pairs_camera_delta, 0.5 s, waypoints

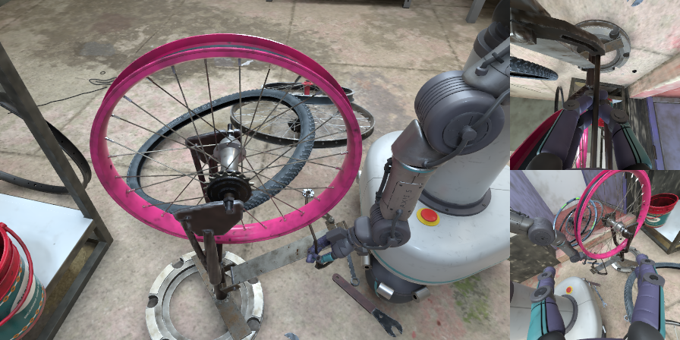R 162 -346 605, -30 93 -23, -87 -17 47, 83, tips 0 -50 96, 8 49 97, -8 49 97. L 109 169 681, -70 46 55, -6 73 -68, 0, tips 0 -10 89, 8 7 93, -8 14 89. Camera 877, -1 -69 -73

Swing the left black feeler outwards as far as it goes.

R: position x=+0 y=+0 z=+0 | L: position x=+6 y=-3 z=-4 rotation rx=-0.1 ry=+0.2 rz=+0.0 thumb thumb_x=+0 thumb_y=-16 thumb_z=-15 index index_x=+0 index_y=+18 index_z=-14 middle middle_x=+0 middle_y=+10 middle_z=-8
